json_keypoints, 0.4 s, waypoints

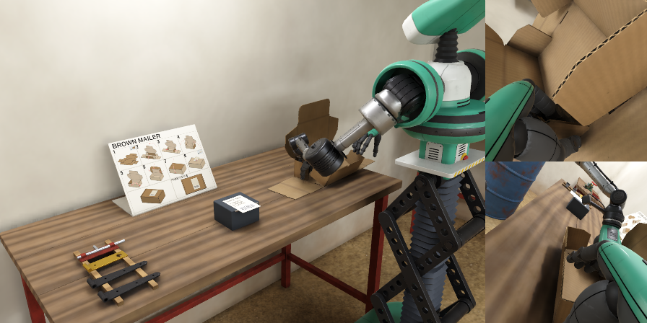R 366 -170 944, -1 33 -94, 0 94 33, 96, tips 15 -13 123, 21 106 124, 4 106 125, -13 107 121, -28 103 103. L 505 81 869, 31 2 -95, -10 99 -1, 0, tips 18 -35 124, 21 -48 125, 5 -50 123, -12 -51 120, -27 -49 109. Base. Camera -637 1364 1559, 72 -60 -34, -64 -76 -3
{"right": {"points": [366.4, -209.4, 1057.4, 365.7, -224.9, 925.0, 365.9, -115.3, 962.9], "thumb": [14.9, -12.7, 122.8], "index": [20.7, 105.9, 124.1], "middle": [4.2, 106.2, 125.2], "ring": [-13.0, 107.1, 121.0], "little": [-27.8, 103.2, 102.9]}, "left": {"points": [467.6, 78.2, 982.6, 504.0, 91.0, 868.6, 506.1, 71.1, 868.8], "thumb": [17.6, -35.5, 124.1], "index": [21.0, -47.6, 124.7], "middle": [4.6, -50.0, 123.5], "ring": [-11.9, -50.8, 120.4], "little": [-26.9, -48.7, 109.2]}, "base": [0.0, 0.0, 0.000]}

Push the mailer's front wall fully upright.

{"right": {"points": [364.1, -123.3, 1053.8, 360.3, -138.6, 921.5, 382.6, -31.2, 959.2], "thumb": [14.9, -12.7, 122.9], "index": [20.7, 106.0, 124.3], "middle": [4.1, 107.1, 125.3], "ring": [-12.6, 107.5, 121.6], "little": [-28.5, 104.8, 102.2]}, "left": {"points": [468.5, 81.4, 963.0, 503.0, 95.2, 848.4, 505.0, 75.3, 848.4], "thumb": [17.1, -51.8, 118.9], "index": [19.5, -39.6, 121.2], "middle": [4.7, -49.4, 123.2], "ring": [-12.0, -50.9, 120.4], "little": [-26.8, -48.2, 109.0]}, "base": [0.1, -0.2, 0.000]}
